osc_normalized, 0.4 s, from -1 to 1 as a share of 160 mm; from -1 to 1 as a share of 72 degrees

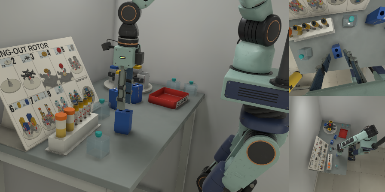R 390 279 117, 0 -1 -100, 14 -99 0, 52. Base. Camera -4 1140 468, 33 -88 -33, -92 -38 9

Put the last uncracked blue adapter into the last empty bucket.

[-0.002, -0.005, -0.032, 0.000, 0.000, 0.000, 0.24, 0.000, 0.000, 0.000]
